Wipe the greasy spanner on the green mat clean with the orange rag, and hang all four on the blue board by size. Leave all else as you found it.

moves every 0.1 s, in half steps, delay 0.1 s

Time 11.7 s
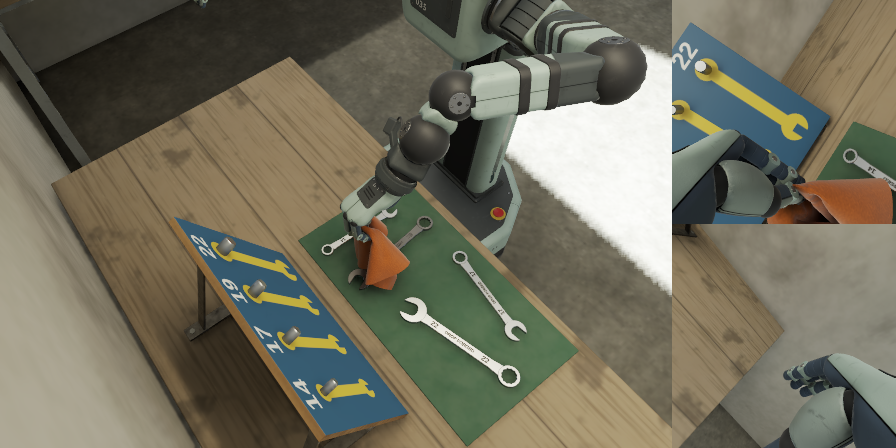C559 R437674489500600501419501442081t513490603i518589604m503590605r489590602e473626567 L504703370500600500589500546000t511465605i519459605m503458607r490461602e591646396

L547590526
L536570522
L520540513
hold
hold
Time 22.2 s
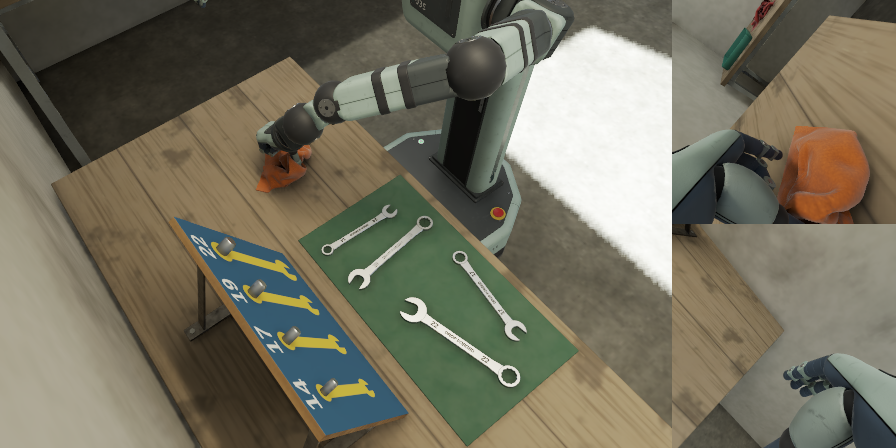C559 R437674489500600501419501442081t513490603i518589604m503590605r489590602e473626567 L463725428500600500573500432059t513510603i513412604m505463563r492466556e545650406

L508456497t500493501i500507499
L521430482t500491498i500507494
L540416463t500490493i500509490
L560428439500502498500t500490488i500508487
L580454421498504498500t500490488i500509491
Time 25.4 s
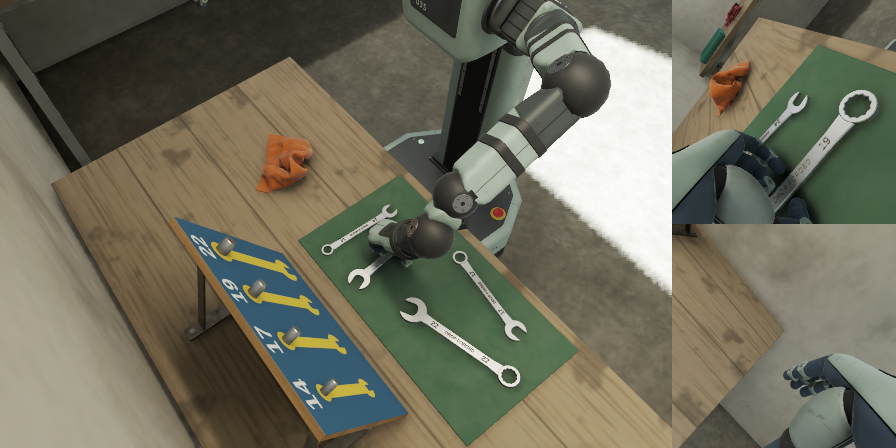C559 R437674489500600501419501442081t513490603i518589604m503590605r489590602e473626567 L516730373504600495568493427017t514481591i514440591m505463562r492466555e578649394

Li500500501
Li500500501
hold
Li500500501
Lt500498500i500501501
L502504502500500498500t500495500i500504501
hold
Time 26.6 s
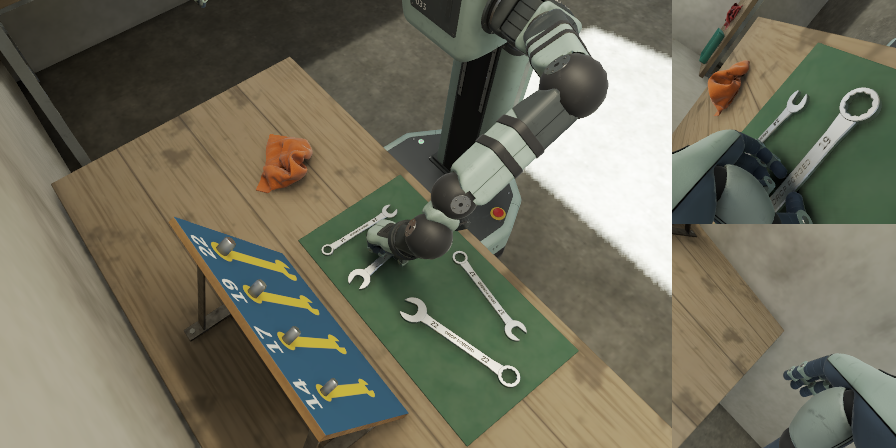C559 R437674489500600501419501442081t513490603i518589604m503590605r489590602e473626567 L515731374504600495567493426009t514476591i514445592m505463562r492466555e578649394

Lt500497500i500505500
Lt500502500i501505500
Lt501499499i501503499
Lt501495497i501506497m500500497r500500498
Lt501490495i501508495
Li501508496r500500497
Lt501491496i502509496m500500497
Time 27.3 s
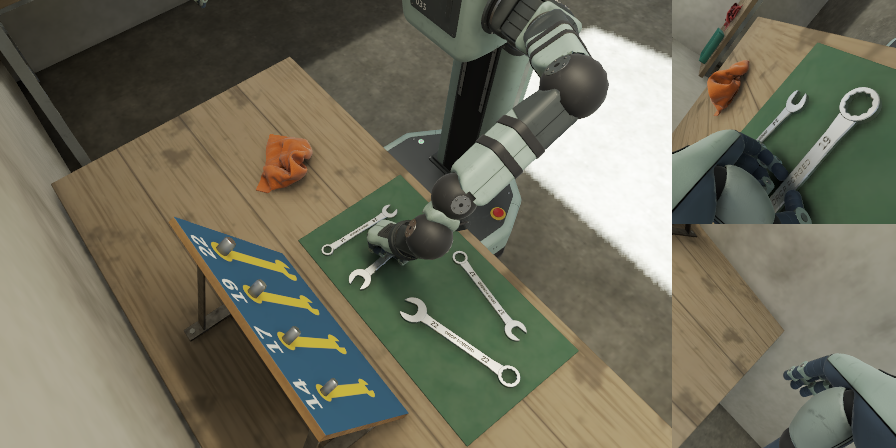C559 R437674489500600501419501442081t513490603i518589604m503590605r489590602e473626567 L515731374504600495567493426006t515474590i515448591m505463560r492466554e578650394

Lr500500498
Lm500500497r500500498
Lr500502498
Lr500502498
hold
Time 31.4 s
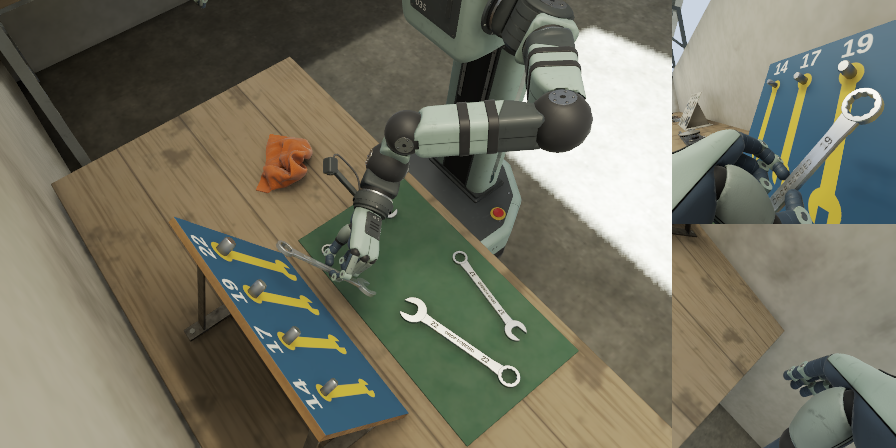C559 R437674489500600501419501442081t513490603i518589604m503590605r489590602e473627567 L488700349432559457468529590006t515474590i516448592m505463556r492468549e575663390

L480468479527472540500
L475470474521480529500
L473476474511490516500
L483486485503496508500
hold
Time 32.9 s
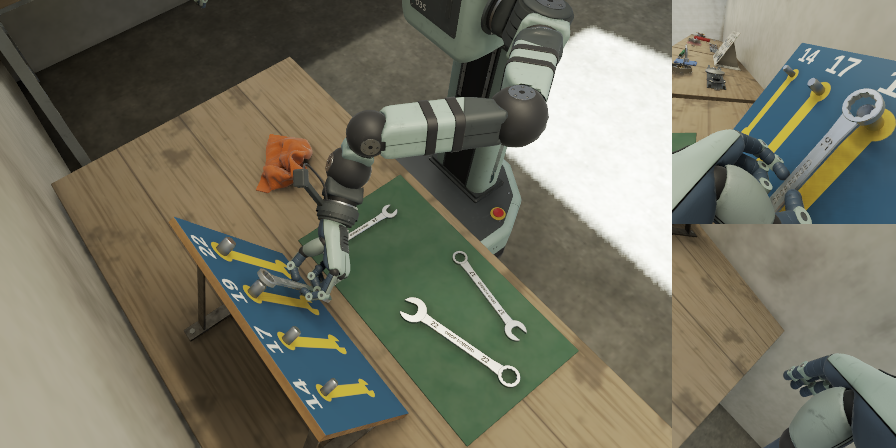C559 R437674489500600501419501442081t513490603i518589604m503590605r489590602e473627567 L476693339424544452444495583006t515474590i516448592m505463556r492468549e561663394

L493504495
L489506494
L486506492
L488506492
L491506493
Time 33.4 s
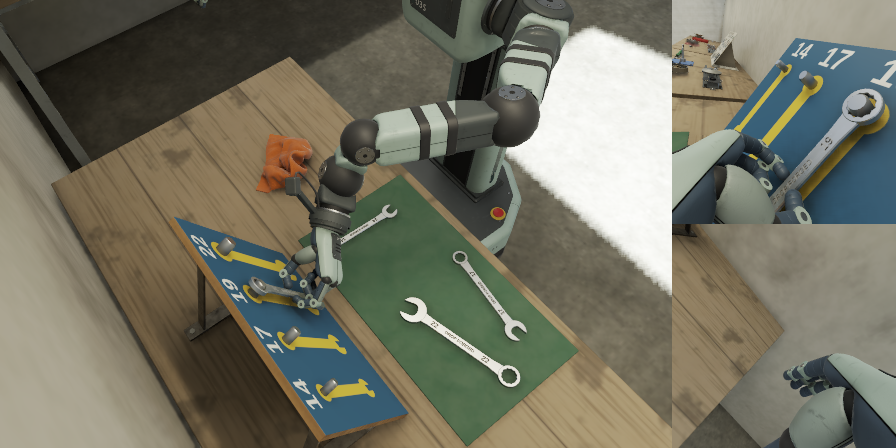C559 R437674489500600501419501442081t513490603i518589604m503590605r489590602e473627567 L473695337424544452445496583006t515474590i516448592m505463556r492468549e558664395

hold
hold
hold
hold
hold
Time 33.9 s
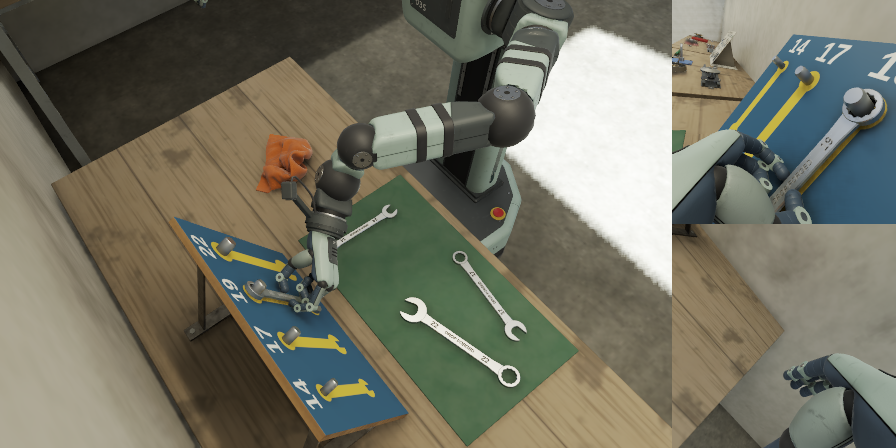C559 R437674489500600501419501442081t513490603i518589604m503590605r489590602e473627567 L472696336424544452445496583006t515474590i516448592m505463556r492468549e557664395

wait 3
L502498502t500496498i500505498
Lt501500500i500501500
Lt500501500i500499500
Lt500501500
Lt500502500i500498500
Li500498500
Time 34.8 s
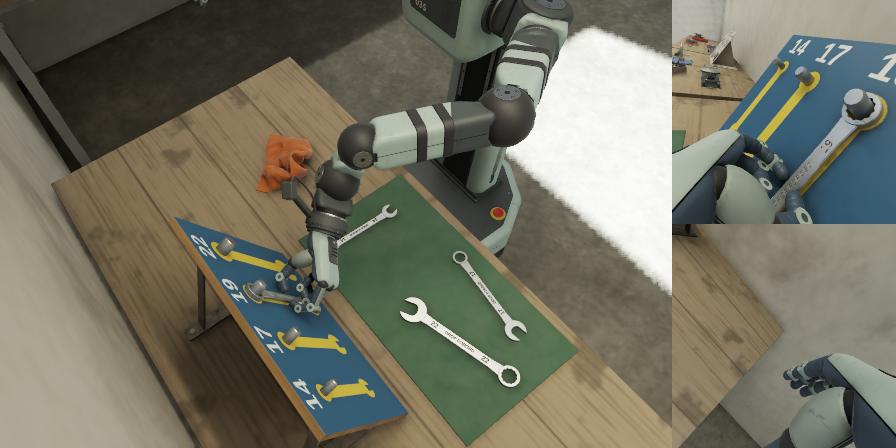C559 R437674489500600501419501442081t513490603i518589604m503590605r489590602e473627567 L472696336424544452445496583007t515475590i516447592m505463556r492468549e557664395

Lt499505501i499494500m500500502r500499502
Lt499506501i499492500m500500504r500499504
Lt498510500i498490499m500500505
Lt497510500i498489499m500500504r500499504
Lt499512504i498489503
Lt500512508i500491506
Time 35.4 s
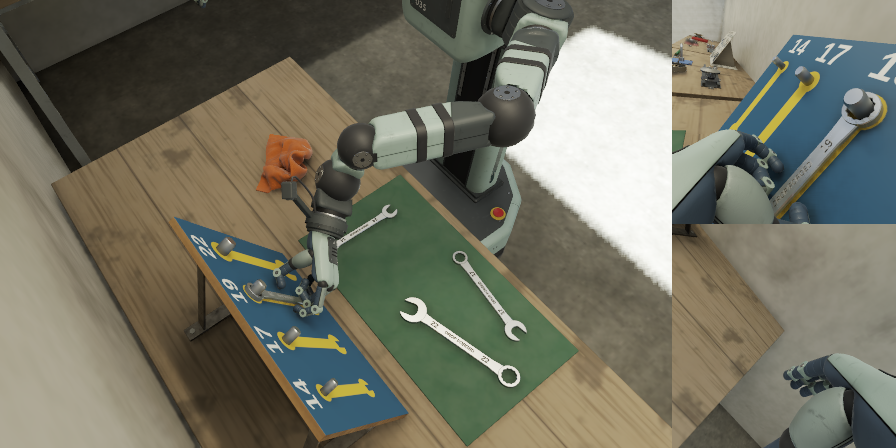C559 R437674489500600501419501442081t513490603i518589604m503590605r489590602e473627567 L472696336424544452445496583024t513486591i514435591m505463561r492467554e557664395

L507498503t501505507i500499503m500500501
L529496501t501490496i501507498e527504489
L554496497502502498500t501489493i501509496e555504480
L579504486498506486500i501508497
L589514476495512470500t500496497i500504499
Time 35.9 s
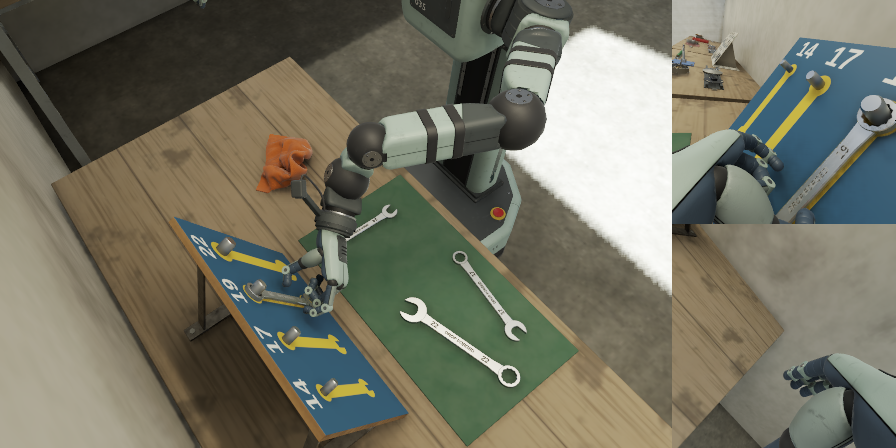C559 R436674489501600501419501442081t513490603i518589604m503590605r489590602e473626567 L478696336425545452445496583024t514486593i514436593m505463562r492467555e563665393

L585522475492520457500t500500499i500501499
L572522479493526450500t500497499i500503499m500500499r500500499
L562520485495530448500t500499500i500501500m499500500r500499500
L559518490497532448500m500500501
L558518494499536447500t500497499i500504499m500500499
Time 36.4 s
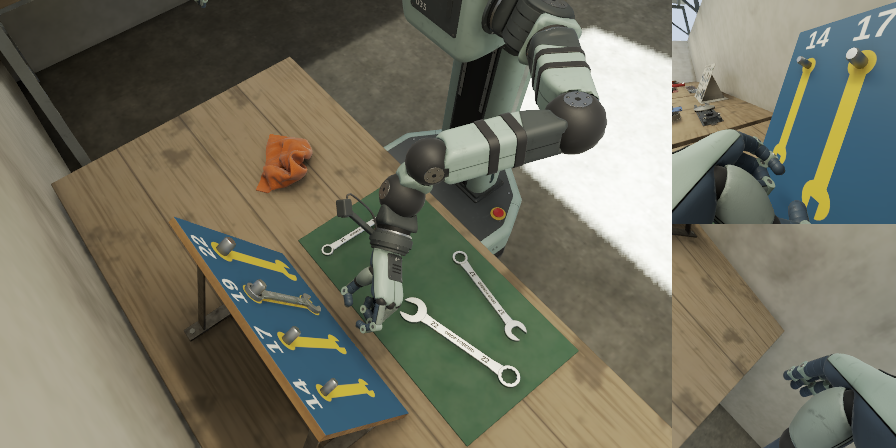C559 R437674489500600501419501442081t513490603i518589604m503590605r489590602e473626567 L498702330438568462465519592017t514482590i514441591m505463562r492466555e583663390

L556518496501540447500t500499500i500499500m501500500
L554518497503542449500r500501500
L553518499506544450500m500500501
L553520501508546454500
L555522503513546457500
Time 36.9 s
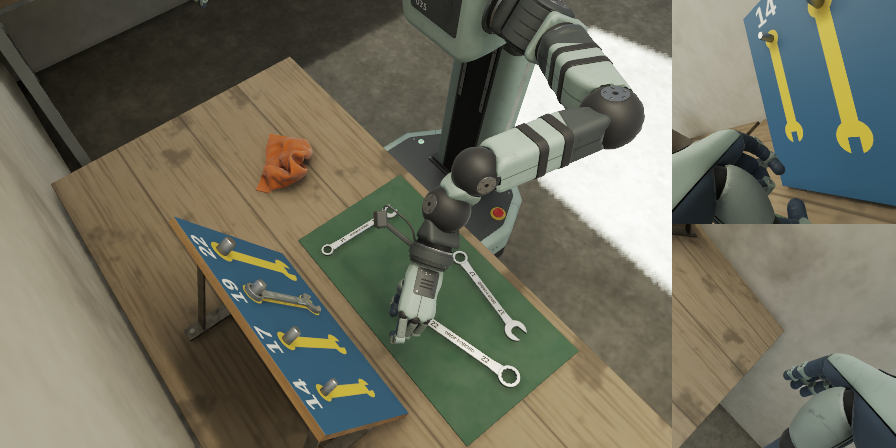C559 R437674489500600501419501442081t513490603i518589604m503590605r489590602e473626567 L514708329466592480511525596016t514481590i514440591m506464562r492466555e595661391

L562526503515546459500e513504502
L564528507516546463500
L571538510517540469500
L571544512516534475500
L561548514511520484500
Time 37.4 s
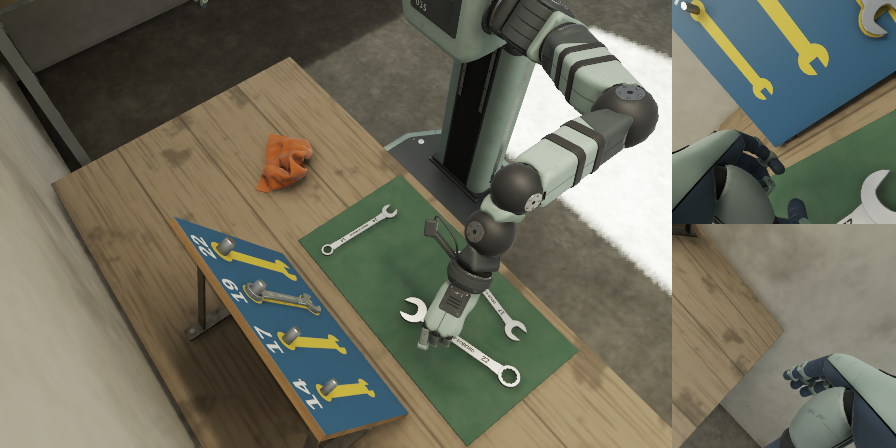C559 R437674489500600501419501442081t513490603i518589604m503590605r489590602e473627567 L531717331496600501554502584017t514481590i514440591m505463563r492467555e600662391

L543546513505508493500
L522530508
hold
L500498502500500498500
hold
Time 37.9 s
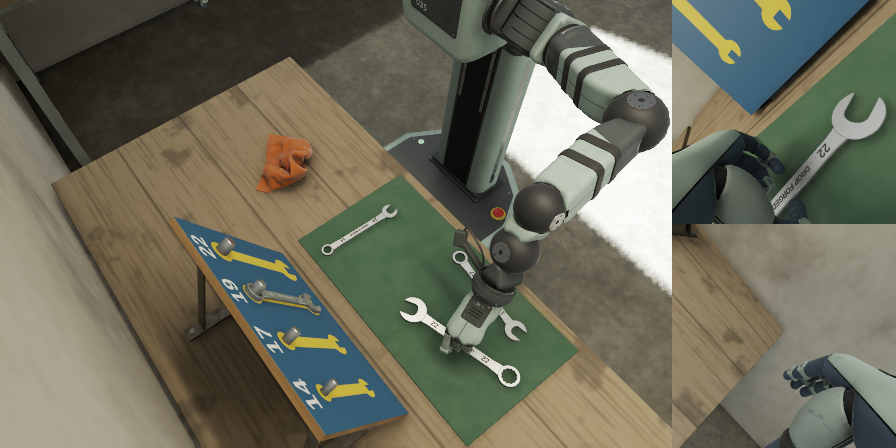C559 R437674489500600501419501442081t513490603i518589604m503590605r489590602e473627567 L541727333504600506562493579017t514481590i514440591m505463563r492467555e605666392

hold
L495506505498504502500
L491514506498506502500
L493518505
L496516503
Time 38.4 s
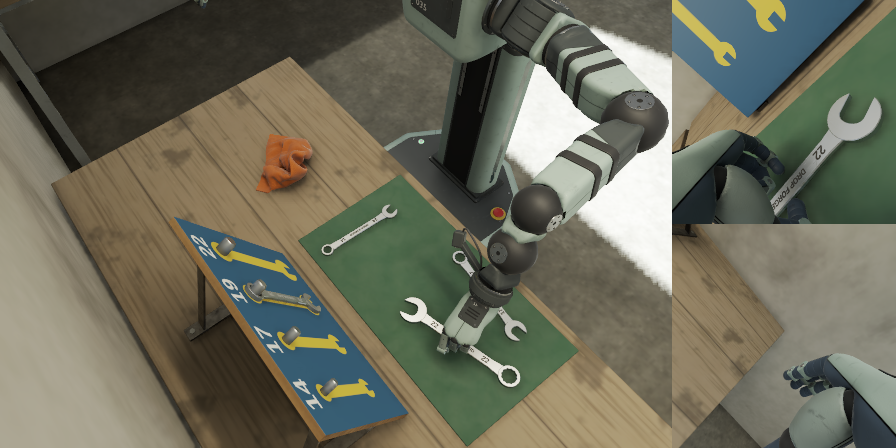C559 R437674489500600501419501442081t513490603i518589604m503590605r489590602e473627567 L540728333504600505563494577017t514481590i514440591m505463563r492467555e605666392

L498510502
L500506502
hold
Li500500501
hold
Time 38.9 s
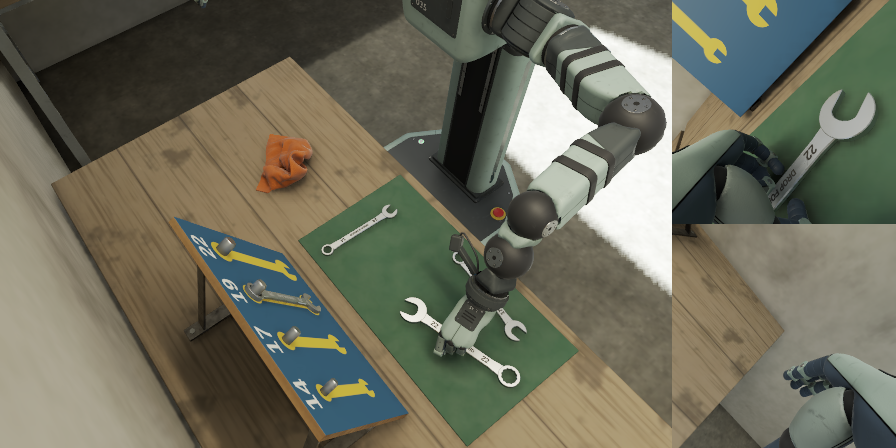C559 R437674489500600501419501442081t513490603i518589604m503590605r489590602e473627567 L539731333503600505564494577017t514481590i514440591m505463563r492467555e604667391

hold
Lt501497500i500503501
Lt501495500i501505500
hold
Li500505500
Lt500498500i500499500
Li500499500
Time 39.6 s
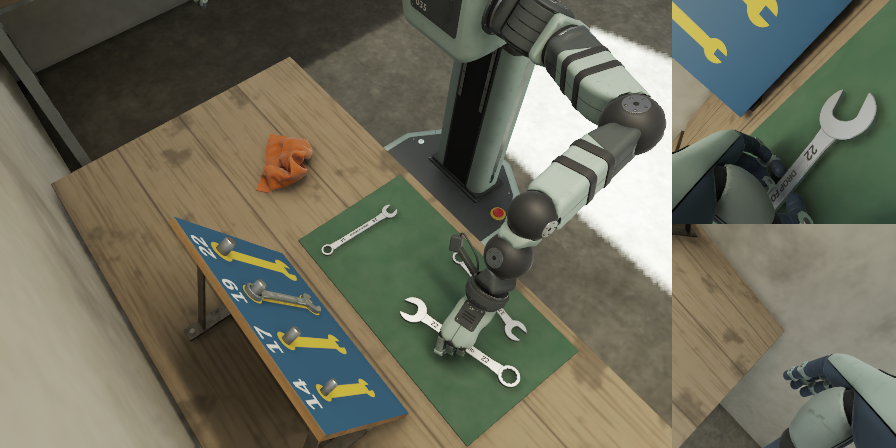C559 R437674489500600501419501442081t513490603i518589604m503590605r489590602e473627567 L539731333503600505564494577010t515477590i515444591m505463563r492467555e604667391

Lt500498500
Lt500497500
hold
Lt500497500
Lt500501499i500501500m500500499
Lt500497498i500505499m500500498r500499498
Lt501494496i501509497m500500497r500500497
Lt501493496m500500497
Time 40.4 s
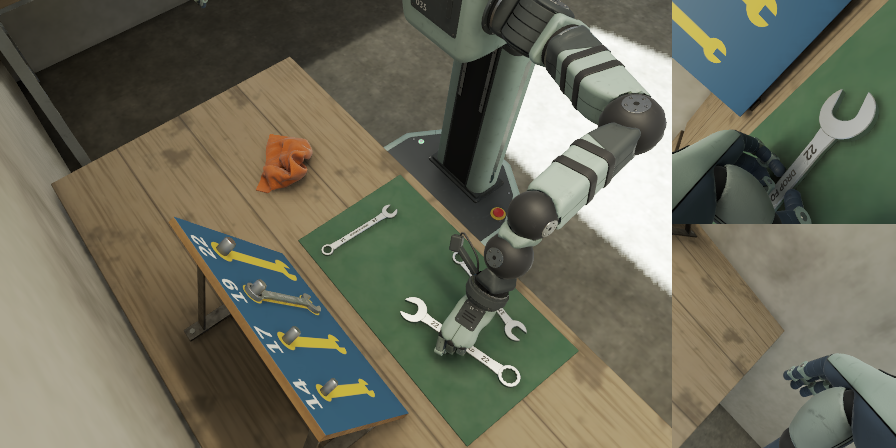C559 R437674489500600501419501442081t513490603i518589604m503590605r489590602e473627567 L539731333504600505564494577007t514473590i514443591m505463562r492466555e604667391

Lt501493497i501508497m500500497r500500498
Lm500500497r500500498
Lr500500498
Lt501492497m500500497r500500498
Lr500500498
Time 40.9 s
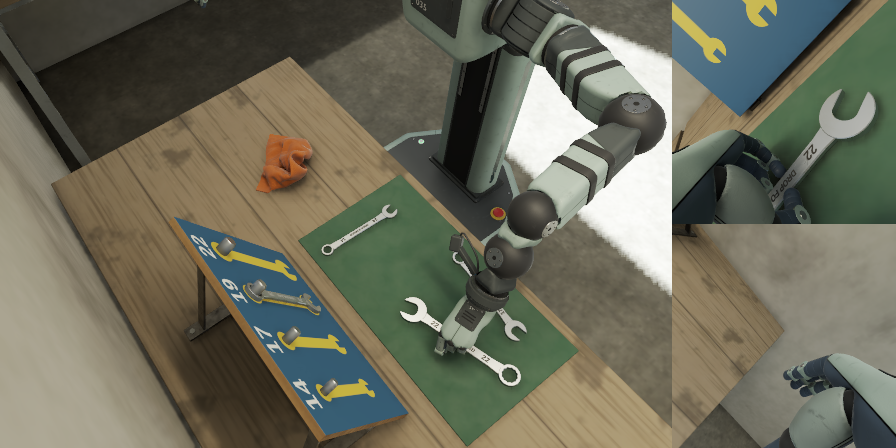C559 R437674489500600501419501442081t513490603i518589604m503590605r489590602e473627567 L539731333504600505564494577006t515473590i515444591m505463557r492466551e604667391

Lr500502499
hold
hold
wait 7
L495480505
L486458511
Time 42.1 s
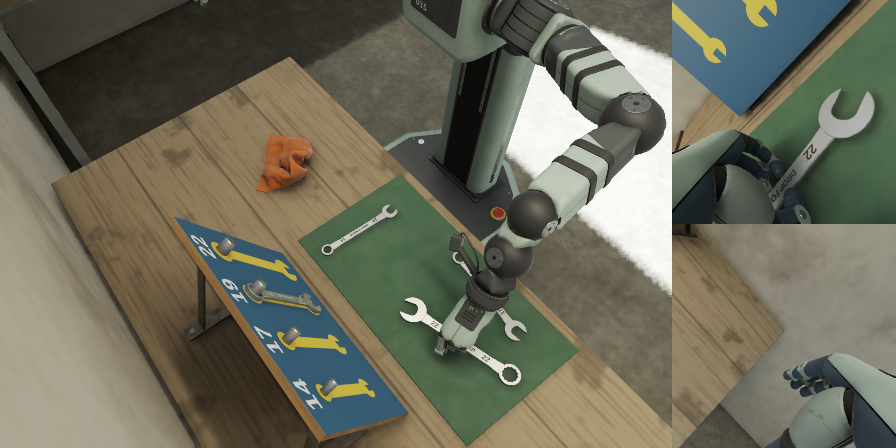C559 R437674489500600501419501442081t513490603i518589604m503590605r489590602e473627567 L539731333504600505564493577006t515472590i514444591m505463555r492468549e604667391

L463436521495508505500
L444428530492520510500
L437434533486532515500
L442448530481540518500
L450460527479544518500
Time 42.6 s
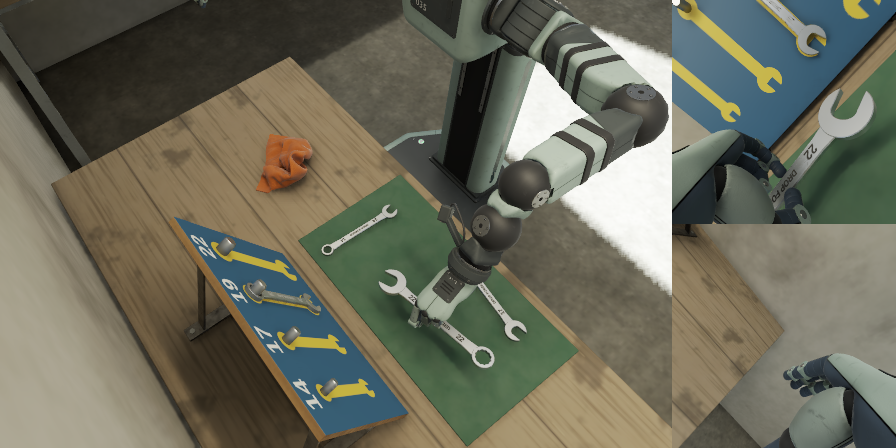C559 R437674489500600501419501442081t513490603i518589604m503590605r489590602e473627567 L527716339497600498576504565006t515473590i514445591m505463555r492468549e603663392

L454466526477546518500
L456472526473546517500
L456474526471546517500
L458476526470546513500
L459478523468546512500
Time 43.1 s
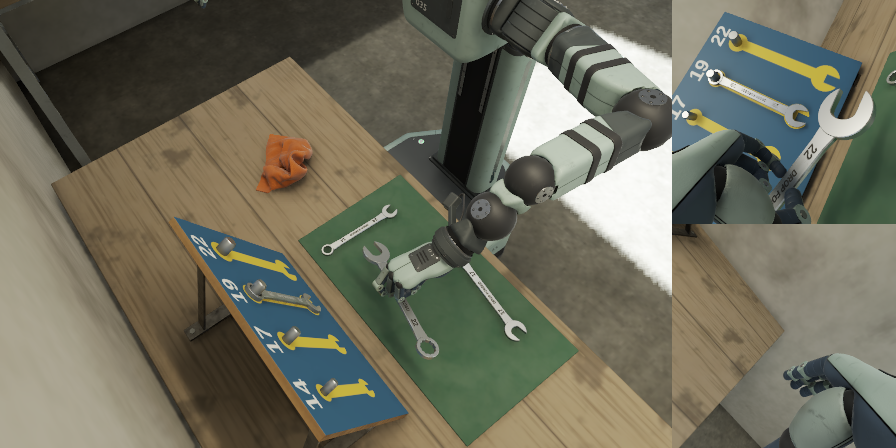C559 R437674489500600501419501442081t513490603i518589604m503590605r489590602e473627567 L514708345476595479593529524006t515473590i515445591m505463555r492468549e608666393

L459480523465546510500
L461480523463544509500
L459480523461542507500
L459480523460542505500e481502493
L457480524458540503500e474498492
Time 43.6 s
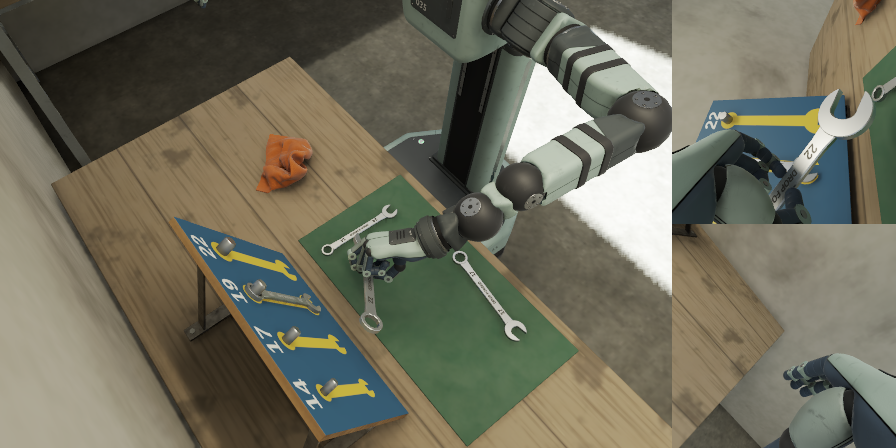C559 R437674489500600501419501442081t513490603i518589604m503590605r489590602e473627567 L502703350457582462590536475006t515473590i515445591m505463555r492468549e607666392

L455482524456538504500
L453482524454536502500
L452482525453532500500
L448480525453530498500
L442478526455528498500
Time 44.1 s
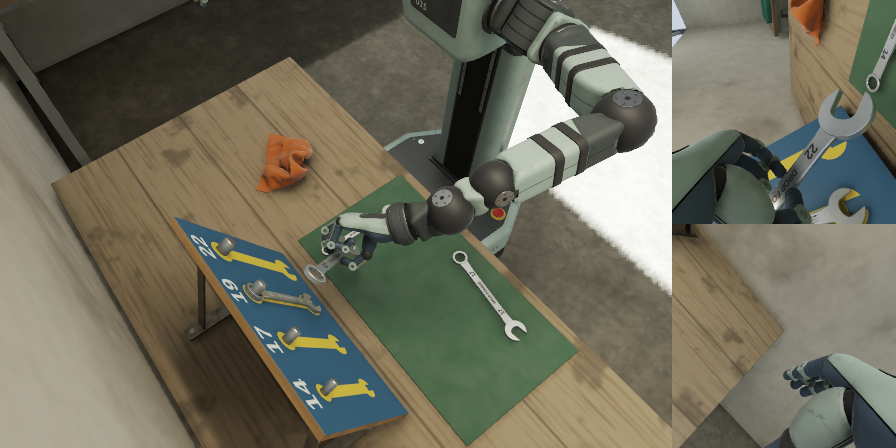C559 R437674489500600501419501442081t513490603i518589604m503590605r489590602e473626567 L489698355441562449575517436006t516473590i515445591m505463555r492468549e599664391

L431480526459524497500
L423482526463518496500
L426490517475512498500
L438496507488506500500
L465500500
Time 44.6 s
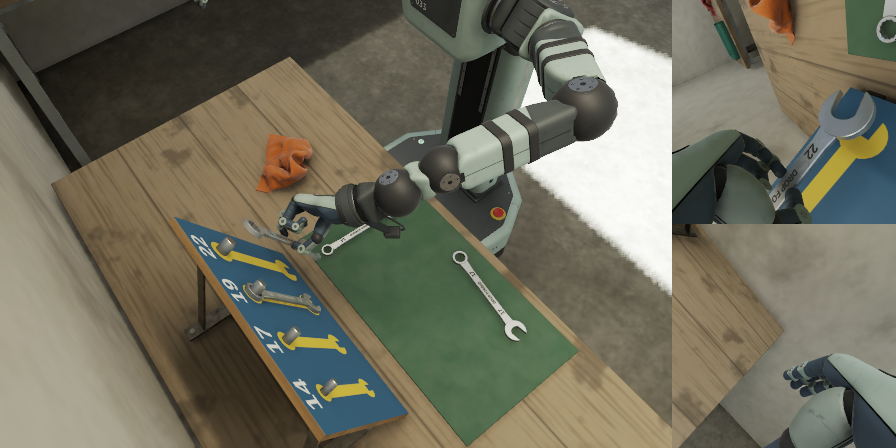C559 R437674489500600501419501442081t513490603i518589604m503590605r489590602e473626567 L470695359433547443562493422006t516473590i515445591m505463555r492468549e583657391

L492496501498500500500
L504496501
hold
L500500502
L497506496
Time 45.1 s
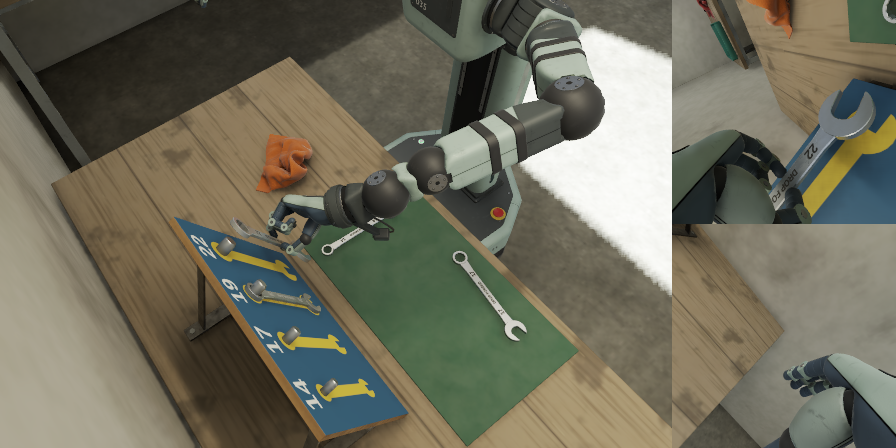C559 R437674489500600501419501442081t513490603i518589604m503590605r489590602e473626567 L468694359433546442562492422006t516473590i515445591m505463555r492468549e579657391

L494510489500500498500
L494508489
L493504495
L493504497
L493502495
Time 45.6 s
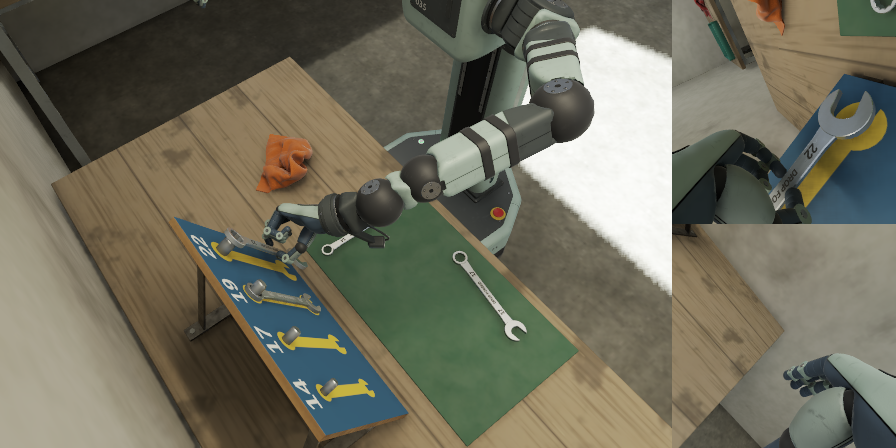C559 R437674489500600501419501442081t513490603i518589604m503590605r489590602e473626567 L465697357433547442562492422006t516473590i515445591m505463555r492468549e576658391

L491504493
L489506494
L487508494
L489506494
L495502497
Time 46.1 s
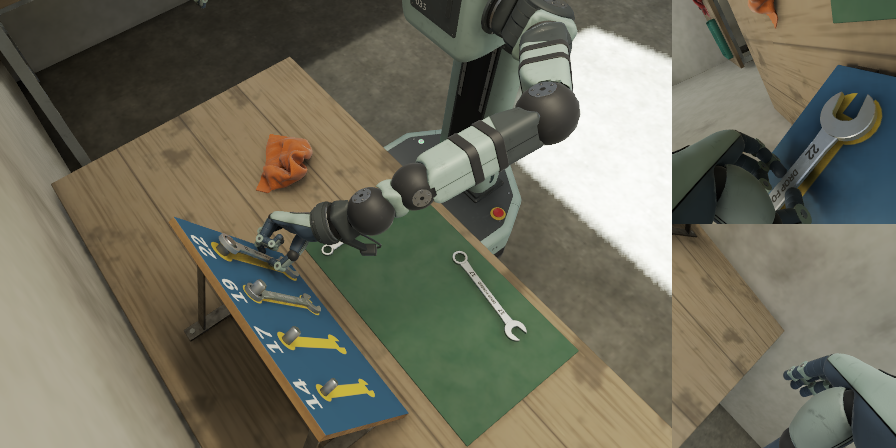C559 R437674489500600501419501442081t513490603i518589604m503590605r489590602e473626567 L462699354433547442562492422006t516473590i515445591m505463555r492468549e571660392

hold
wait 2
L500498502t500496498i501504498
Lt501500500i500501500
Lt500501500i500499500
hold
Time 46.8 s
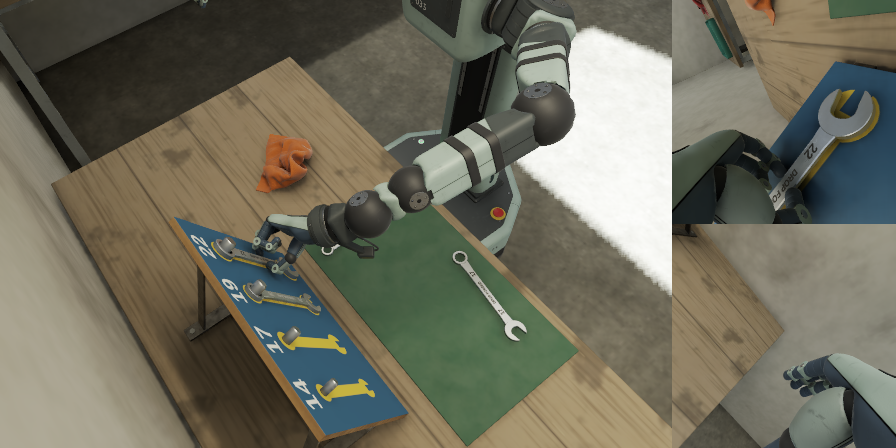C559 R437674489500600501419501442081t513490603i518589604m503590605r489590602e473626567 L461700354433547442562492422006t516473590i515445591m505463555r492468549e570660392

Lt500501500i500499500
Lt500502500i500498500
Lt499505500i499495500
Lt498509501i499492500m500500504r500499503
Lt498512501i499490500m500500505r500499504
Lt498512501i499489503m500500505r500499505
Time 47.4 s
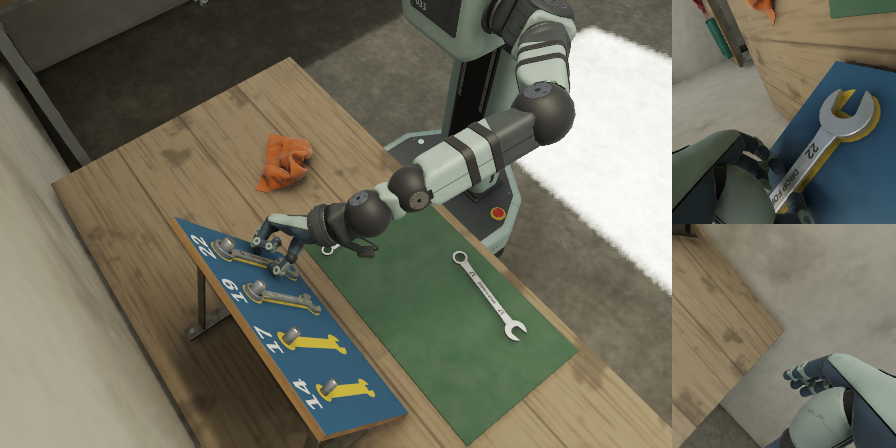C559 R437674489500600501419501442081t513490603i518589604m503590605r489590602e473626567 L461700354433547442562492422015t515479591i514439591m505463556r492468550e570660392

Lt498511505i499490507m500500504r500499503
Lt499513509i499484512r500499502
L504500501t500506508i499487510
L523498502t501493497i500501495
L545498502502498498500t500489491i500505489e552498493
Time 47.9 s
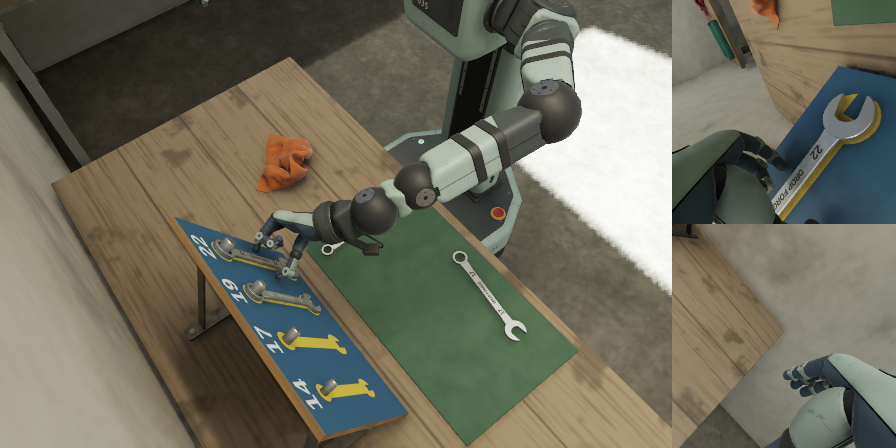C559 R438674489500600500419500442081t513490603i518589604m503590605r489590602e473626567 L464698354433546442562492422038t513497600i513429602m505464562r492467555e571660392

L584498493512494498500
L611500487522488500500t500496495i500505496
L613506482536482500500t501495498i501506499
L600514482544476498500
L587518485550470495500t500499500i500501500
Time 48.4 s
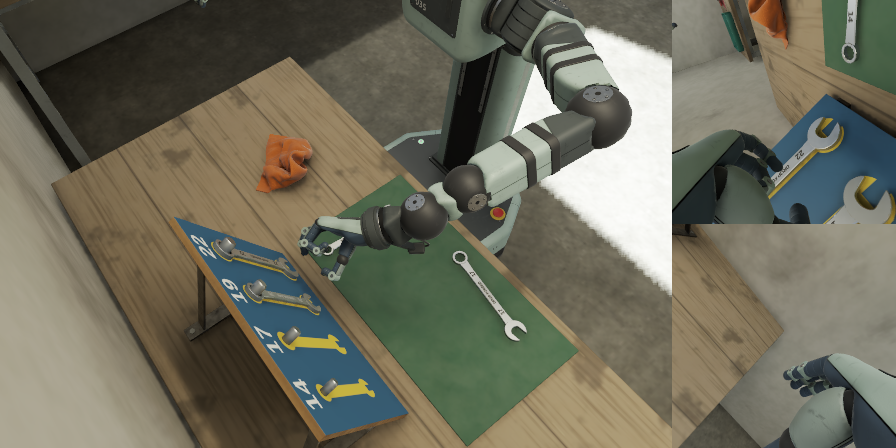C559 R437674489500600501419500442081t513490603i518589604m503590605r489590602e473626568 L485700352438556446568504426021t514484590i514437591m505464562r492466555e591661390

L579516488550468493500t500497499i500503499m500500499r500500499
L576514493550464493500t500501500i500501500m500500501r500500501
L574512495549460491500
L572512495547458490500t500497500i500504500m500500499r500500499
L571514498544458486500t500500501i500500501m500499500r499500500
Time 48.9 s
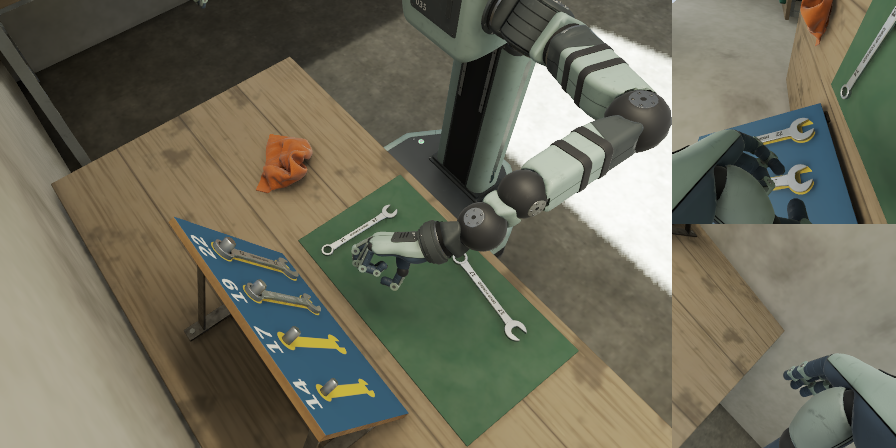C559 R437674489500600501419501442081t513490603i518589604m503590605r489590602e473626567 L507705349456581461587527459017t514482590i514440591m505464563r492466556e607666392

L571516500542456485500t500499500m500499500
L571516500540452483500i500498500m500500501r500500501
L573516501535452480500
L574518503533454478500
L580522506530454476500
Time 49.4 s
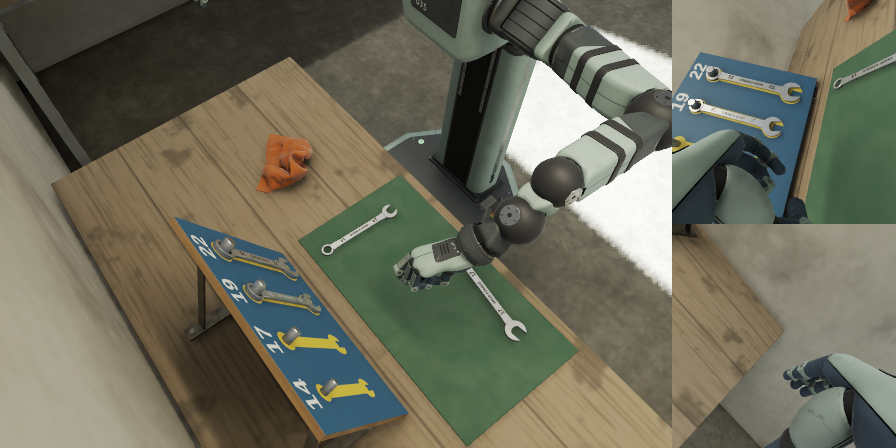C559 R437674489500600501419501442081t513490603i518589604m503590605r489590602e473626567 L526711348481597482598520507016t514481590i514441591m505463563r492466556e615669395

L585526510526456477500
L593534512521462478500
L596542514515470481500
L577546513508482488500
L555546511503492493500
